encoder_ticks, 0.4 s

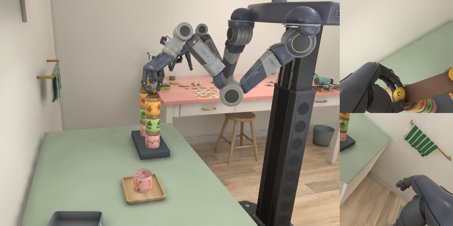R joints 90 33 -31 124 55 -115 -20, 306 -418 1058, 0 0 -100, 100 0 0, 96, tips 15 -12 123, 23 106 124, 6 106 125, -10 40 66, -22 39 60. L joints -26 50 5 84 -24 -101 23, 581 56 1073, 0 -1 -100, -98 -22 0, 20, tips 13 -28 124, 24 -64 126, 6 -63 124, -9 -40 58, -21 -39 53. Torso joints 643. Base. Camera 838 1118 1344, -28 -91 -32, -96 28 3
3073,2418,1698,3454,2668,738,1823,96,15,-12,123,23,106,124,6,106,125,-10,40,66,-22,39,60,1753,2621,2102,3007,1779,896,2312,20,13,-28,124,24,-64,126,6,-63,124,-9,-40,58,-21,-39,53,643,0,0,2048

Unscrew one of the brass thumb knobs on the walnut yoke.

3071,2421,1698,3453,2669,738,1827,96,15,-12,123,23,106,124,6,106,125,-10,40,66,-21,39,60,1675,2742,2119,2761,1512,764,2784,6,17,-37,122,23,-58,124,6,-60,123,-10,-41,57,-21,-40,52,642,0,0,2048
